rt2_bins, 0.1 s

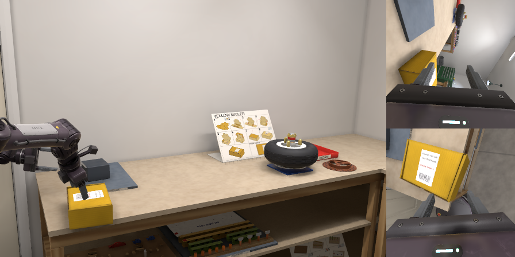R 397 -150 161, 25 40 -88, 31 -90 -32, 70. L 359 195 177, 94 -29 -16, 16 -1 99, 69. Base. Camera 194 -1441 664, 44 87 -22, 89 -45 1

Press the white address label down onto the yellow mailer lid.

0 126 112 133 128 128 128 86 128 128 128 128 128 128 94 128 128 128
